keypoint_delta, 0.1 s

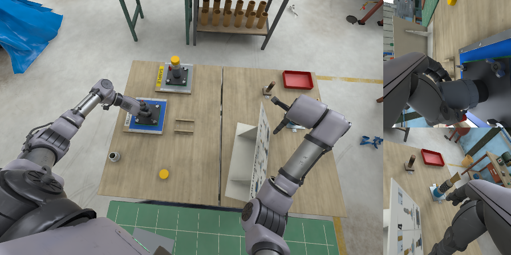R 367 607 251, -4 99 -13, 80 11 59, 96, tips 15 -12 123, 26 105 124, 5 106 125, -16 106 122, -40 102 103. L -257 814 428, 45 75 48, -69 -5 72, 52, tips 16 -10 125, 23 -77 125, 5 -77 125, -12 -43 55, -28 -40 50. Base. Camera 923, 0 93 36, 100 0 0

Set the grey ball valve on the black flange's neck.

R500500500t500500500i500500500r500500500 L502502500494499504502501496t499504499i500495500m500495500r500501501l500501501 B500500500
